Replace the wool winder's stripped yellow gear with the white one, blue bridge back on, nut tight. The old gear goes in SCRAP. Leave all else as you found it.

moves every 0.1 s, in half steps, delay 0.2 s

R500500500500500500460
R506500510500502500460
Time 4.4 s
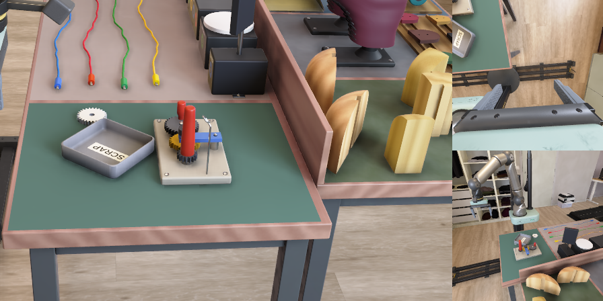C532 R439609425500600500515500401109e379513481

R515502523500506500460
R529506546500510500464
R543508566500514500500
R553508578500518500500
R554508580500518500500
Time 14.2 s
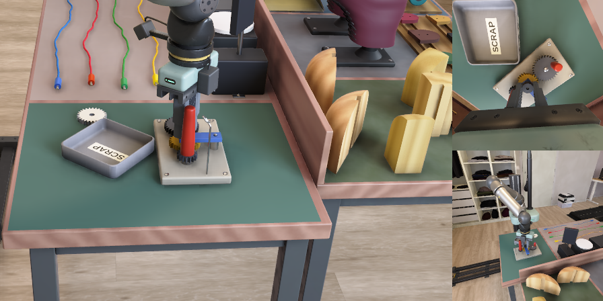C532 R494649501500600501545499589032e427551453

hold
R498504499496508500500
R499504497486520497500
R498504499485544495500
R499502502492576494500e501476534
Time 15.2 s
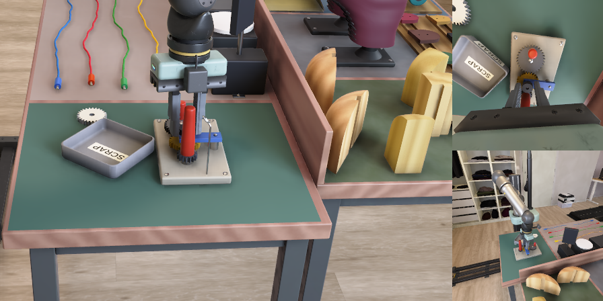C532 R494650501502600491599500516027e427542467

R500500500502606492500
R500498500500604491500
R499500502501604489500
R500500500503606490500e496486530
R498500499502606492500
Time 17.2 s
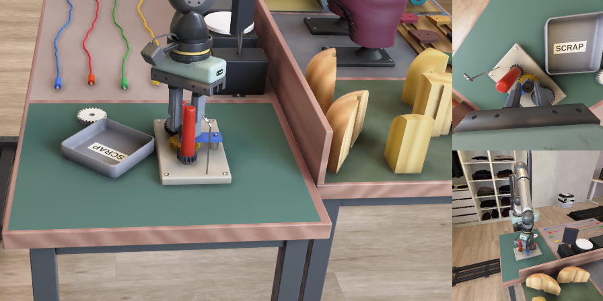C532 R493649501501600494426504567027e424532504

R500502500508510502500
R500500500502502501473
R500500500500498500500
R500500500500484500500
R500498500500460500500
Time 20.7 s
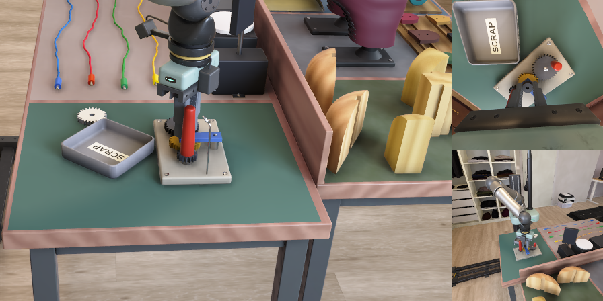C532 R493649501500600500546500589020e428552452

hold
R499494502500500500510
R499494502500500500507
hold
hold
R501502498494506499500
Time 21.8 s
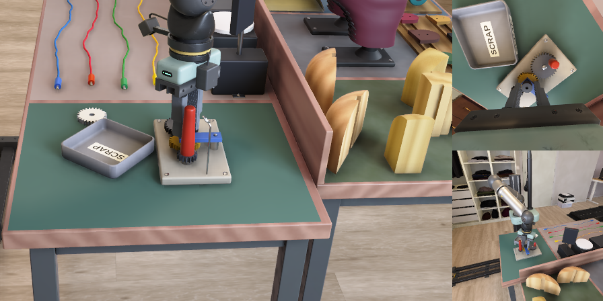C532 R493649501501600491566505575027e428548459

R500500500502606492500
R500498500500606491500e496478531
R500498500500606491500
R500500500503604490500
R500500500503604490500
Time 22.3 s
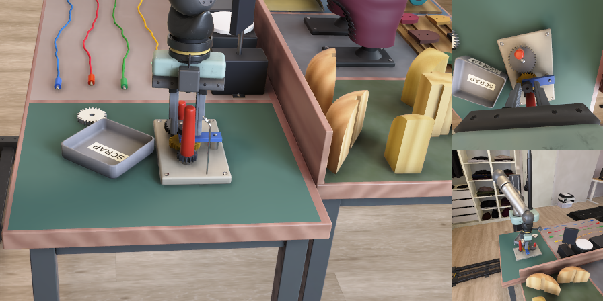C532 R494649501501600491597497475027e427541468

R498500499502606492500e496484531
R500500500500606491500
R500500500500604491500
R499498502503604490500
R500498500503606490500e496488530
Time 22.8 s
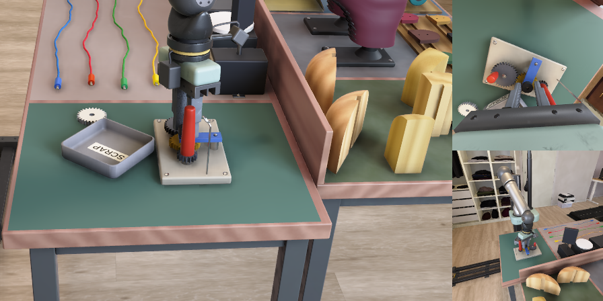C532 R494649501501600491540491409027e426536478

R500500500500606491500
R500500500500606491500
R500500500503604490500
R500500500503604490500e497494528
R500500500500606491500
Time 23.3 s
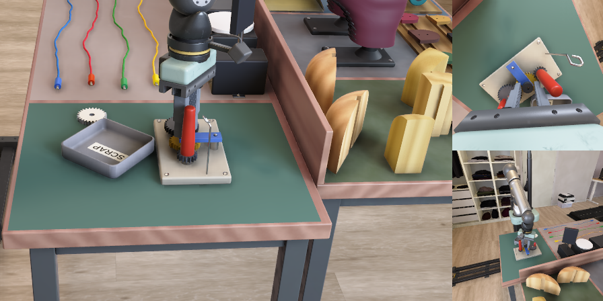C532 R493649501502600492436494423027e425533488

R500500500500606491500
R500500500503604490500
R500500500503604490500
R500500500500604491500e499496529
R499500502500606491500
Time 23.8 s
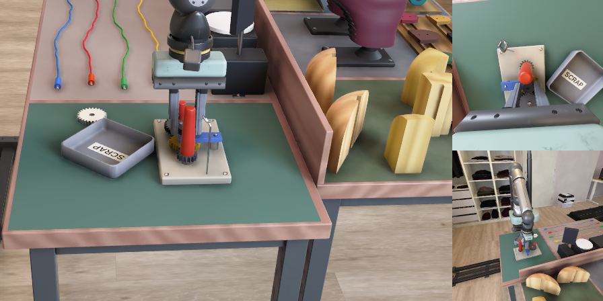C532 R493649501501600492401503513027e425532497

R500500500507588495500
R501500503514556498500
R500500500515528501500
R499500502508510502500
R499500502502502501473
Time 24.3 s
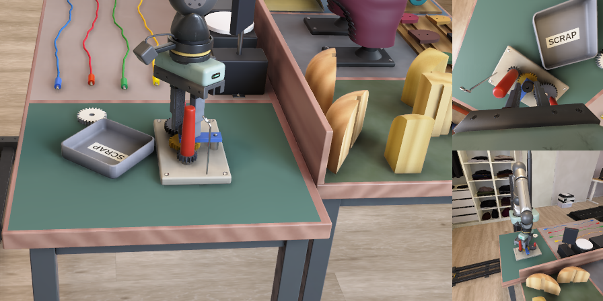C532 R494649501500600498430502571027e425532499

R500502500500498500500
R500500500500482500500
R500500500500460500500
R500498500500434500500
R500498500500412500500
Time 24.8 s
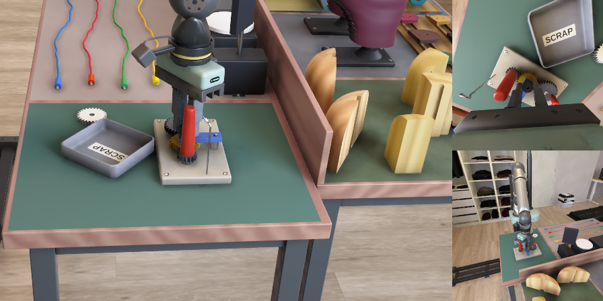C532 R494649501500600500422500562022e425532497

R500496500500402500500e499502462
R500496500502398501500
R500494500502398501500
R500494500500398500500
R500494500500398500500
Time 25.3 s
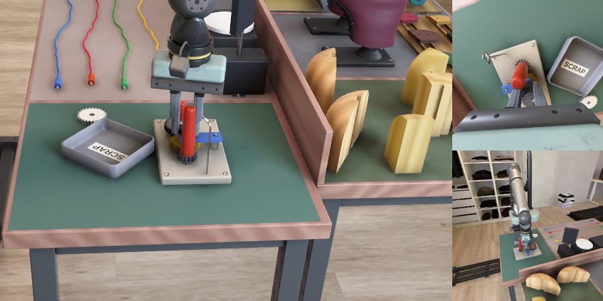C532 R493649501500600500401500486022e425533488

R502494501500398500500
R502494501499398502500e502512461
R502494501499398502500
R502494501499396502500
R502494501499396502500
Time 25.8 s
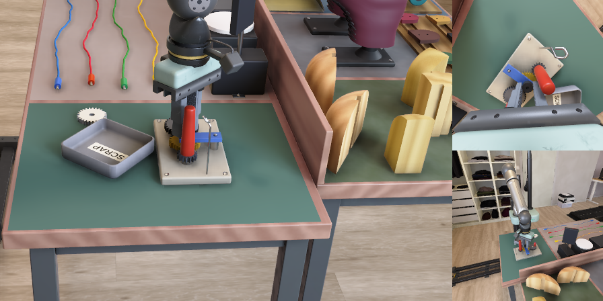C532 R493649501501600500456500410022e425535479

R502494501499398502500
R502494501499398502500e505518462
R502494501499398502500
R502494501500398500500
R502494501500398500500
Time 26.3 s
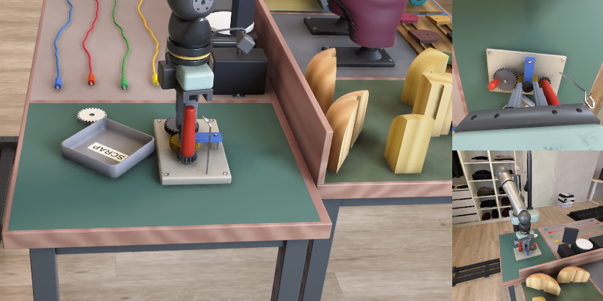C532 R493649501500600500558500419022e426539469

R501494503500396500500e504524464
R501494503500396500500
R501496503500398500500
R501496503500398500500e504528466
R501496503500398500500
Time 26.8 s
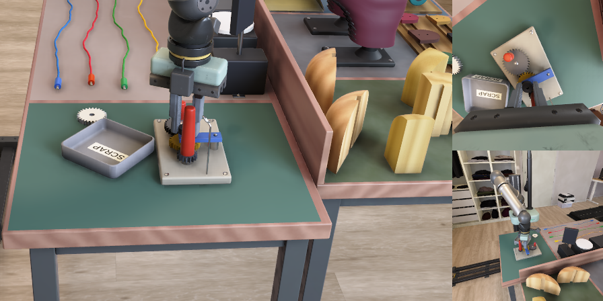C532 R493649501500600500600500494022e427546459

R501496503500398500500
R501496503500396500500e504530470
R501496503500414500500
R499496502500442500500
R499496502500470500500
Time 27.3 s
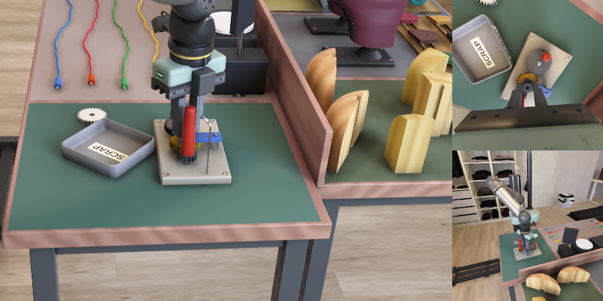C532 R493649501500600500557500582022e428554451

R499496502500488500500
hold
hold
R499496502500500500510
R499496502500500500505
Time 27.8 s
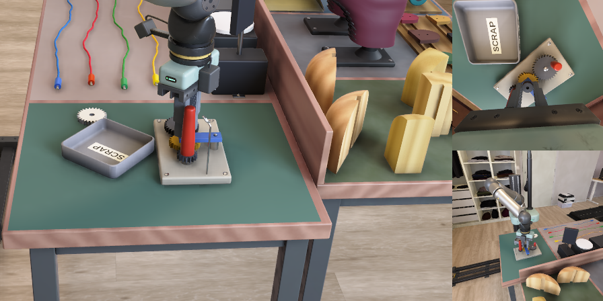C532 R494649501500600500545500589022e428555450

hold
hold
R501502498498504499500
R501502498490514497500
R499504497484528496500
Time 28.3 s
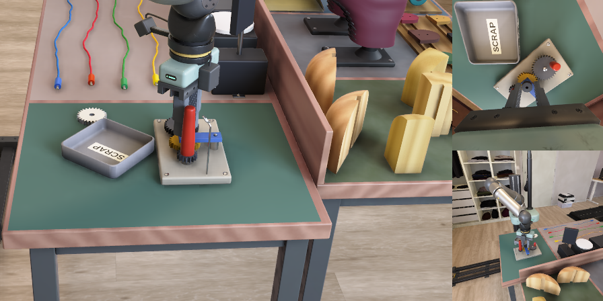C532 R493649501500600500545500589027e428554450

R498502499488560496500e506478532
R500500500496590494500
R500500500500602491500
R500500500501604489500e495474529
R500500500501606489500
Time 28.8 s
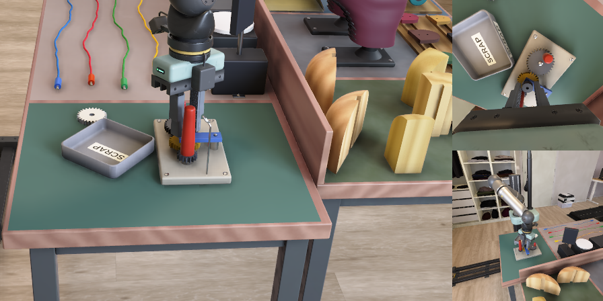C532 R493649501501600491590503544027e428547459

R500500500502606492500
R499498502502606492500e496480531
R500498500500606491500
R500500500500604491500
R500500500503604490500
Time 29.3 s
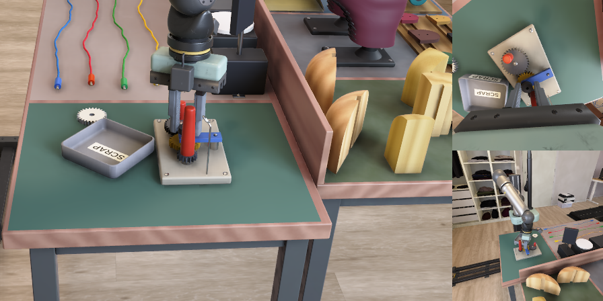C532 R493649501501600491590495456027e427541468

R501500498503606490500e495484529
R500500500500606491500
R500500500500604491500
R499498502501604489500
R500498500503606490500e496488530
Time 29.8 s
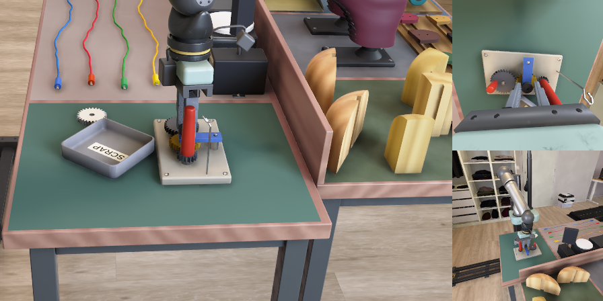C532 R494649501501600491501491400027e426536478

R500500500502606492500
R501500498502606492500
R499500502501604489500
R500500500501604489500e496492530
R500500500500604491500
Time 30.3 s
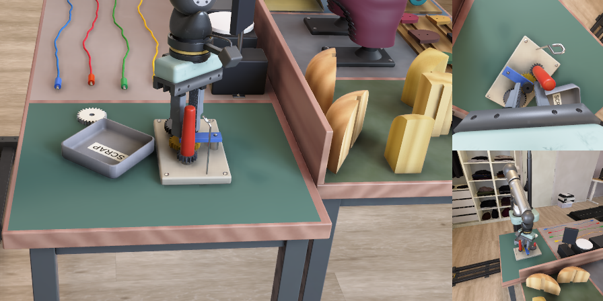C532 R494649501501600491416497446027e425533488

R500500500502606492500
R499500502503606490500
R500500500501604489500
R500500500502598492500e498498526
R499500502510572498500
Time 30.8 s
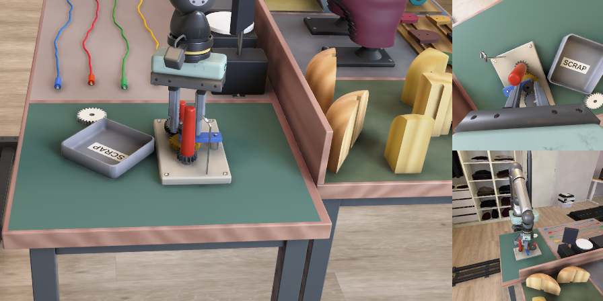C532 R494649501501600492409505542027e425532497

R500500500517542502500
R500500500513518500500
R499500502504506500473
R499500502500500500500
R500502500500492500500
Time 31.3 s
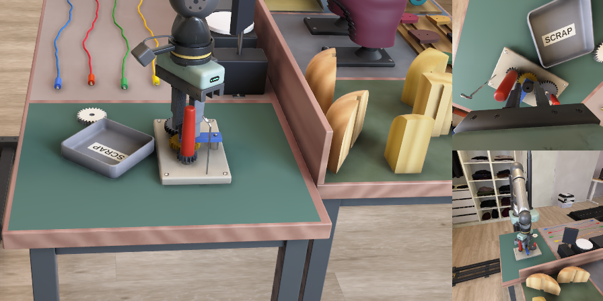C532 R493649501500600500432500573021e425532496

R500500500500470500500
R500500500500444500500
R500498500500418500500
R500498500500400500500e500504464
R500496500500394500500
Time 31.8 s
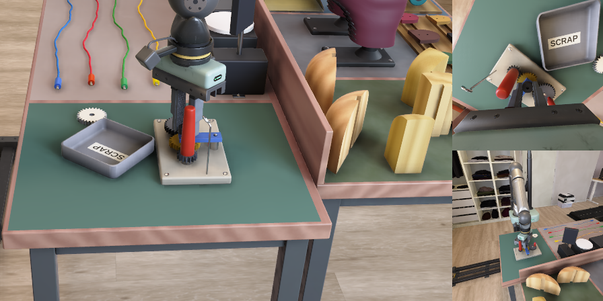C532 R493649501500600500413500549020e425532492

R500496500500392500500
R500496500500392500500e502506461
R502496501500392500500
R502496501500392500500
R502496501500392500500
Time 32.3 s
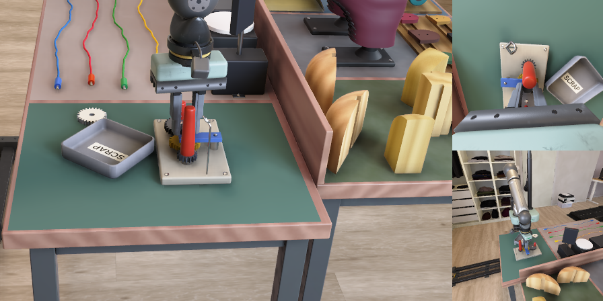C532 R493649501500600500418500443020e425534482

R502496501500392500500e502514461
R502496501500398500500
R502496501500424500500
R502496501500456500500
R502496501500480500500
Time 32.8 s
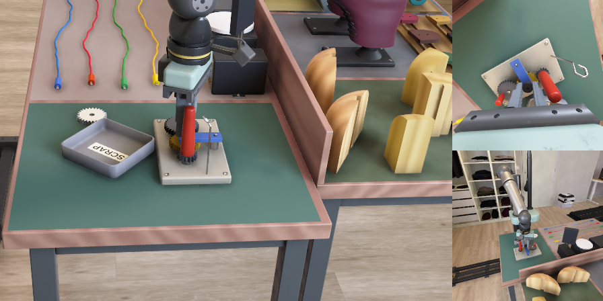C532 R493649501500600500496500400020e425537473

hold
hold
R502496501500476500500
R502496501500448500500e500512478
R502496501500426500500
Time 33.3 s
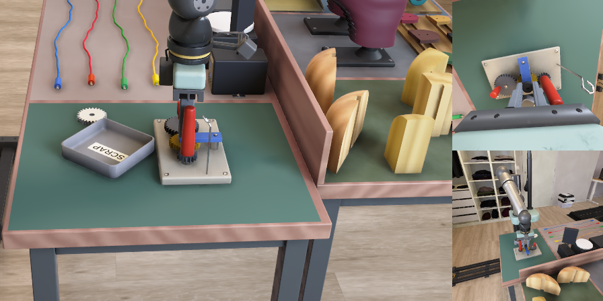C532 R493649501500600500513500401020e426538472

R502496501500410500500
R502496501500402500500
R502496501500400500500e505524462
R502496501500400500500
R502496501499402502500
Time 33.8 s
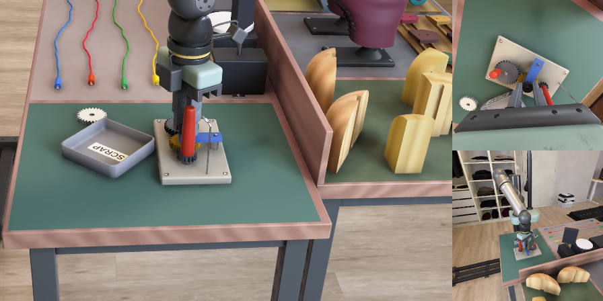C532 R493649501500600500583500444020e426543463

R501496503499402502500
R502496501499400502500e504530466
R502496501499400502500
R502496501499400502500
R501496503499400502500e507532472
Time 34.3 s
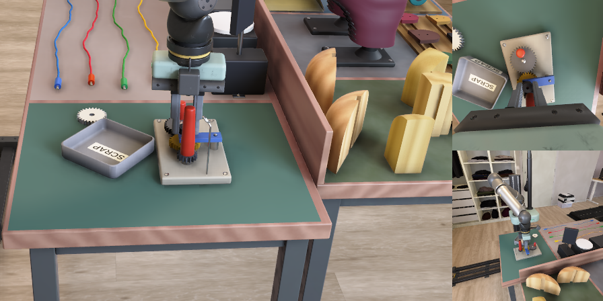C532 R493649501501600500597499525020e427550453

R501496503499406502500
R502496501499430502500
R502496501499458502500
R502496501499482502500
hold
